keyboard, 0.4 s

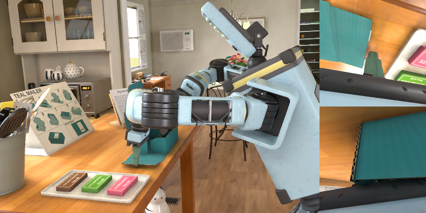R -13 432 1547, -48 85 23, -23 12 -96, 17. L -108 423 1167, -18 98 4, -25 0 -97, 0. Base. Camera 1365, -1 19 98, 100 5 0

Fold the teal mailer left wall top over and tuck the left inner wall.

R> x1 L> d2 f10 w8 i2 j3
